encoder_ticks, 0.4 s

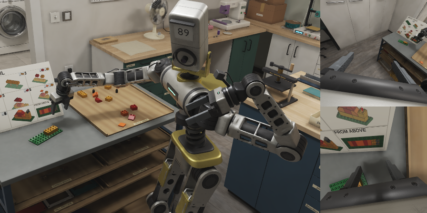R joints 48 49 -36 75 -139 94 70, 529 -464 75, 16 -29 -94, -88 -47 0, 69. L joints 101 132 -35 132 -40 79 -10, 202 344 453, 80 -30 -52, -42 -90 -13, 110. Torso joints 464. Base. Camera 663 1190 985, -34 -81 -47, -93 35 7
2592,2602,1638,2898,463,3115,2844,69,3194,3553,1651,3547,1597,2950,1929,110,464,0,0,2048

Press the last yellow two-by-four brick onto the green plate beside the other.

2432,2785,1721,3024,574,3071,2857,64,3194,3553,1651,3547,1597,2950,1929,110,464,0,0,2048
